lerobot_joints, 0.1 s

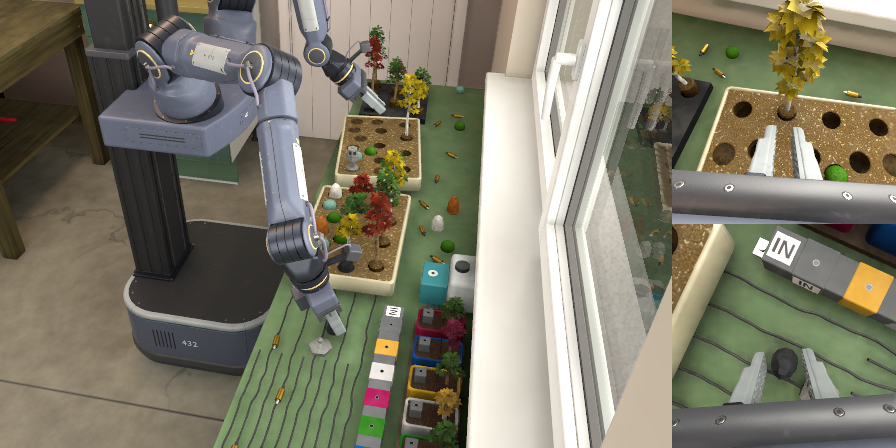R joints 29 71 -51 55 -114 -59 68, 501 -579 28, 29 18 -94, 51 -86 0, 37. L joints -47 63 -30 125 36 -36 4, 479 107 134, 70 14 -70, 18 -98 -2, 16. Torso joints 494. Base. Camera 676 -1444 917, -16 78 -60, 98 20 1
{"right_j1.pos": 29.4, "right_j2.pos": 71.1, "right_j3.pos": -50.8, "right_j4.pos": 55.3, "right_j5.pos": -113.9, "right_j6.pos": -58.7, "right_j7.pos": 68.4, "right_grip.pos": 34, "left_j1.pos": -46.6, "left_j2.pos": 63.2, "left_j3.pos": -30.4, "left_j4.pos": 124.9, "left_j5.pos": 35.7, "left_j6.pos": -35.5, "left_j7.pos": 4.3, "left_grip.pos": 14, "t1.pos": 493.8, "forward.pos": 0.0, "left.pos": 0.0, "turn_left.pos": 0.0}

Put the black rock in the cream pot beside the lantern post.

{"right_j1.pos": 29.6, "right_j2.pos": 71.7, "right_j3.pos": -50.7, "right_j4.pos": 54.5, "right_j5.pos": -113.9, "right_j6.pos": -58.7, "right_j7.pos": 68.9, "right_grip.pos": 31, "left_j1.pos": -47.0, "left_j2.pos": 56.8, "left_j3.pos": -32.3, "left_j4.pos": 126.8, "left_j5.pos": 33.6, "left_j6.pos": -28.7, "left_j7.pos": 0.8, "left_grip.pos": 14, "t1.pos": 493.6, "forward.pos": 0.0, "left.pos": 0.0, "turn_left.pos": 0.0}
